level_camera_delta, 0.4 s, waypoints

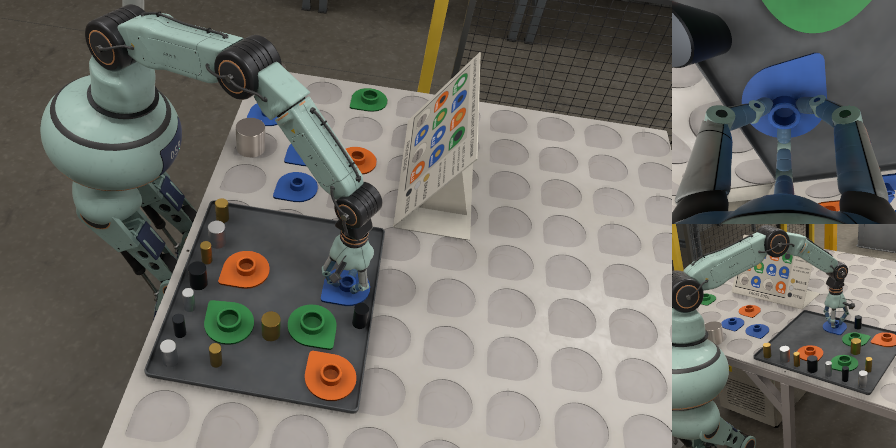R 120 1265 977, 0 100 0, -58 0 81, 31, tips 0 -23 147, 21 12 146, -21 12 146. Base. Camera 1292, 5 74 67, 100 -7 0

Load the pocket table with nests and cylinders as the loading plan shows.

R501479515500500500485t500512495i486491493m514492493 B500500500
